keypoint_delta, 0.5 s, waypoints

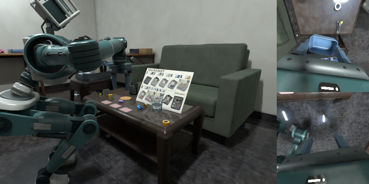R -90 182 763, 0 100 0, 84 0 -55, 70. L -294 120 1553, 1 100 0, -85 0 -52, 82. Base. Camera 817, 0 26 96, 100 1 0

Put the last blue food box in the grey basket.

R500500500500500500500500500 L500500500504500502496500497 B471536637
